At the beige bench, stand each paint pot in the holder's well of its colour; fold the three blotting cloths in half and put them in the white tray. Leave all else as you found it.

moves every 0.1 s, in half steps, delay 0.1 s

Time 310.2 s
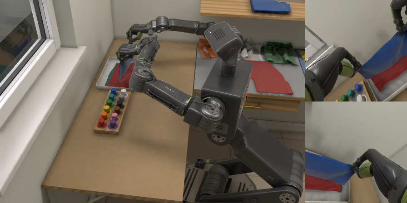C538 R465738697458590512416456532000t513546621i523544623m505557624r490543556l478542551e579721694 L455736648460590519584544467000t513460623i525456624m506447623r489457556l478458551e488706554

R455500520503502505500 L455502518503502505500e502534518
R454504516503502505500 L455504518503502505500
R456506513 L456508513503500504500
R459506509501502504500 L459506509503500504500
R460506506 L460508506503500504500
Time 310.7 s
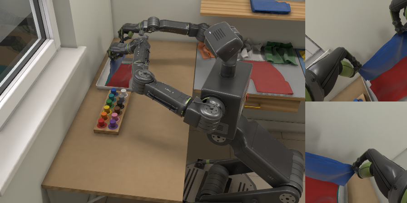C538 R453739703455588514418453532000t513546621i523544623m505557624r490543556l478542551e569723691 L443738653457588520582547467000t513460623i525456624m506447623r489457556l478458551e490712558

R460508506501500504500 L460508506503500504500
R464506505 L464508505
R468506505502500502500 L468506505
R476504503502500502500 L474504503500500502500
R480504502 L480504500
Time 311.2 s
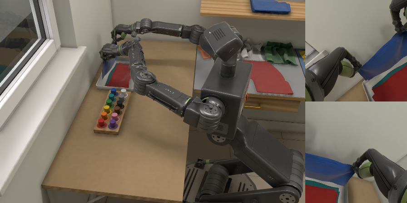C538 R443742705453587515419451532000t513546621i523544623m505557624r490543556l478542551e560723687 L432741656456587521581549468000t513460623i525456624m506447623r489457556l478458551e492716562

R486500501 L488502500502500502500
R491498498 L494498499502500502500
R497496496500500502500 L498498498
hold
hold
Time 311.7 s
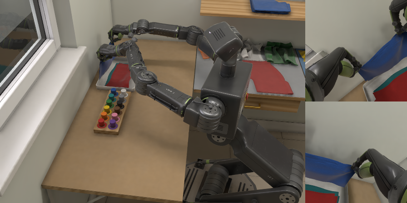C538 R440743706452587515419450532000t513546621i523544623m505557624r490543556l478542551e558724686 L430742656455587522581550468000t513460623i525456624m506447623r489457556l478458551e492717563

hold
hold
hold
R505498497 L505496495
R511496496 L511494494
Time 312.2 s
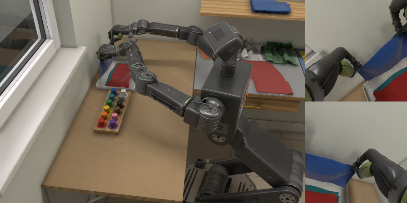C538 R440743706452586515420450532000t513546621i523544623m505557624r490543556l478542551e558724686 L430742656455587522580550468000t513460623i525456624m506447623r489457556l478458551e492717563

R518496496500502498500 L517494494
R522496496 L521496494500500498500
R521500494500500498500 L521502494
R519508494 L519508494e497494496
R513516495500500498500 L515516495e498500498
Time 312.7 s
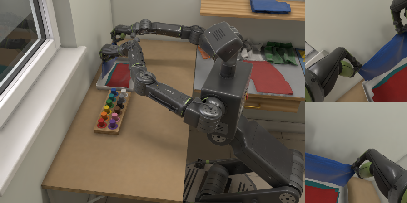C538 R444743705453587515419451533000t513546621i523544623m505557624r490543556l478542551e563724688 L434742656456587522581549468000t513460623i525456624m506447623r489457556l478458551e491716561

R511520496 L511520494
R511522496 L511524496498500498500
R511522496 L511522496
R516520497 L516520497500500500500
R517520494 L517520494
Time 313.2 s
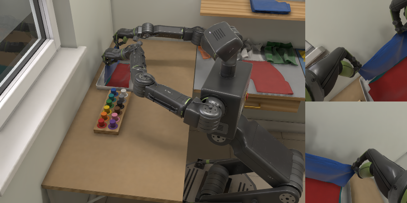C538 R447749705454587515419452533000t513546621i523544623m505557624r490543556l478542551e565726689 L437747655456587521581548467000t513460623i525456624m506447623r489457556l478458551e490718560

R517520494 L519520494e496526499
R520518496 L519518494e496528501
R520518496 L519518494
R522520496500498498500 L521518494
R523518493 L523520493500498498500
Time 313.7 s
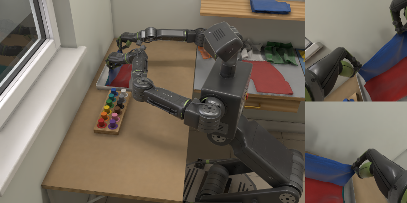C538 R452755704454588515419452533000t513546621i523544623m505557624r490543556l478542551e571730691 L442754654456587521581549468000t513460623i525456624m506447623r489457556l478458551e488723558

R525518493 L524520495
R525520495500498498500 L525520495500498498500
R524520495 L525518495
R524520495500498498500e522498506 L524520495500498498500
R524518495500498498500 L524520495
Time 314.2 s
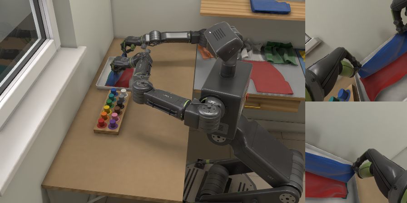C538 R458762703455588514417453532000t513546621i523544623m505557624r490543556l478542551e577731693 L448760653457588520582547469000t513460623i525456624m506447623r489457556l478458551e488726558

R524516495500498498500 L524520495499498496500
R523520493499498496500 L523520493e502528502
R524520495 L523518493498498498500e505532503
R523518493499498496500 L523518493497498496500e505522503
R522516496 L524516495e503508505
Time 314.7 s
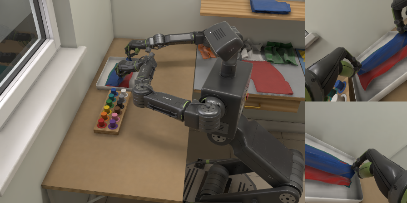C538 R465767702457589512416455531000t513546621i523544623m505557624r490543556l478542551e583731694 L454766652459589518584545469000t513460623i525456624m506447623r489457556l478458551e489732559

R522516496499498496500 L522516496500498498500
R522512496 L522512496499498496500
R520508496500500498500 L520510496
R517510494499498496500 L517510494500498498500
R518508496 L517508494500498498500
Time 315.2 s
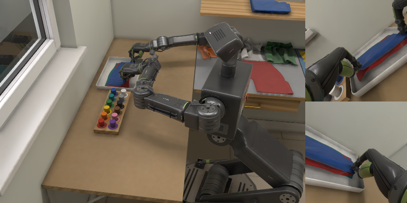C538 R470771701459591511415458530000t513546621i523544623m505557624r490543556l478542551e586733695 L459770651461590517585542470000t513460623i525456624m506447623r489457556l478458551e489733559

R513506495 L516506497
R509504496500500498500 L510504498500500498500
hold
hold
hold
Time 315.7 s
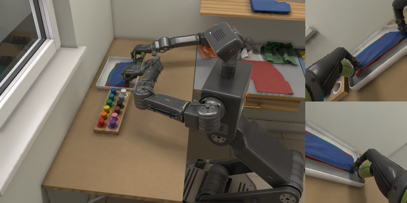C538 R473773701461591510413460530000t513546621i523544623m505557624r490543556l478542551e589733695 L462772651462591516586541471000t513460623i525456624m506447623r489457556l478458551e490734560

hold
Rt505515493i497492496m500492496 L502496498t504479490i495508496m499507497r500500501
Rt503504498i500503500m501498498r500498504l500500502 Lt503490496i498498500m500500499r500501502l501502502
R500494498t502489502i501514502m501505501r500496505l501498506 L502494498t502505500i499486502m500491502r500501505l501502506
Rt501482504i500517502m501508502r500498508l501498505 Lt502511501i501482501m500488502r500502508
R502494498498498502500t502480504i500516501m500507502l500499503 Lt502515502i500483501m500489502l500501503
R501494496t501490502i499510501l500500502 L499496496t500509502i499490500m500495501r500501505l500500502
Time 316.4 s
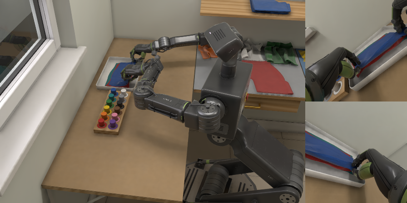C538 R472773701461591510413460530013t515533624i524558625m506564625r490540563l479540556e588733695 L462772651462591516586541471013t515467623i524440625m506437625r490460563l478460556e490734560

Rm500501500r500500502 L500494498t500503501i499497500r500500502l500500502
R500496498t500501500i500502500l500500502
Rr500500501 L502496498t500499500
Ll501500501
Rl501499501
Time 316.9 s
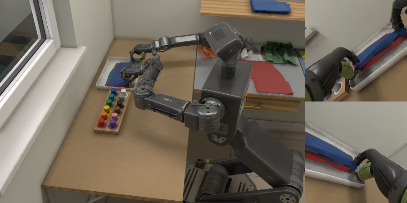C538 R472773701460591509414459529022t515528625i524565625m506566625r490540566l478540559e589733695 L462771651462591516586541471023t515472625i524434625m506434625r490460566l478460559e489734560

hold
Ll500501501
R502496498t500492500i500508500m500508500 Lt500508500i500492500m500492500
R502492498t500489500i500511500m500510500 L502496498t500511500i500489500m500489500
R502488498 L502490498500500498500
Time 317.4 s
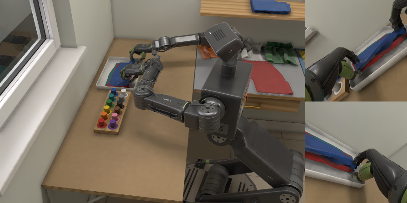C538 R472772701460591509414459529035t515522625i524572625m506573625r490540566l479539560e589732695 L462771651462591516586541471036t515478625i524428626m506427625r490460566l478461560e489734559

R502484498500500498500m500504500 L502484498m500496500
R502478498 L502480498500500498500
R502474498502502498500 L502476498
R503470495499502496500 L502470498499500496500
R503466495499500496500 L503466495499500496500
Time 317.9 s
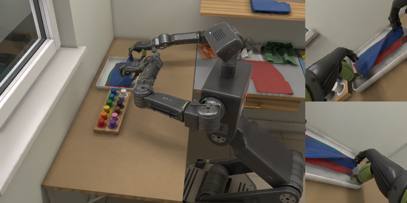C538 R473768701462592510413461530044t515518625i524576625m506576625r490540566l479539560e589731695 L462767651464592516587539470044t515483625i524424626m506424625r490460566l478461560e489732560

R505464495499500494500 L505464495499500494500
R509462492498500492500 L507464493498500492500e498474500
R510460490498500490500e496478501 L510460490498500490500e498470498
R512456487495500487500e500482500 L512456487496500489500e500460498
R511454485495500487500e490476500 L514456487495500487500e502452498
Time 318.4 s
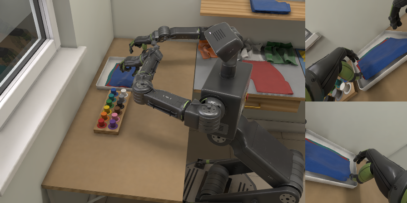C538 R475758699468594508411467531044t515518625i524576625m506576625r490540566l479539560e588727695 L464757650471595514590532470044t515483625i524424626m506424625r490460566l478461560e489726559

R513464485495500487500 L512464487495500487500e502462498
R510468488498500490500 L510468488498500490500e502468500
R507476493499500494500 L506478491498500492500e502474498
R505486495499500496500 L505486493e502480500
R503490495
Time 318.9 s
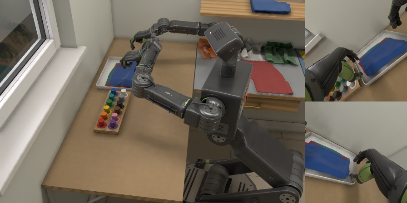C538 R477751697477597504408477532044t515518625i524576625m506576625r490540566l479539560e586722695 L467749647480597511592523469044t515483625i524423626m506424625r490460566l478461560e489715558

hold
hold
hold
R505496493t500492500i500508500m500507500 L505496493t500507500i500493500m500493500
R507494486t500482500i500518500m500518500 L509494486t500518500i500482500m500482500
R514492477 L515490474
